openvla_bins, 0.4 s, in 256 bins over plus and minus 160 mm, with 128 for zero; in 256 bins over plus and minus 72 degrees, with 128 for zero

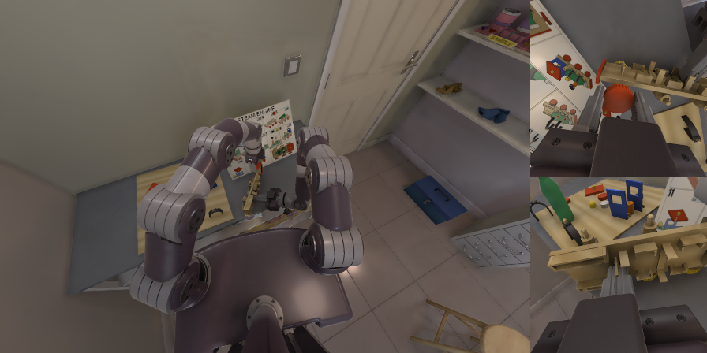R -43 104 840, -87 1 49, 27 -82 50, 4. L -47 -54 848, 1 52 85, -25 83 -50, 43. Base. Camera 836, 0 -52 -85

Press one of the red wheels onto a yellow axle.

128 128 128 128 128 128 0 129 132 135 128 128 128 89 128 128 128
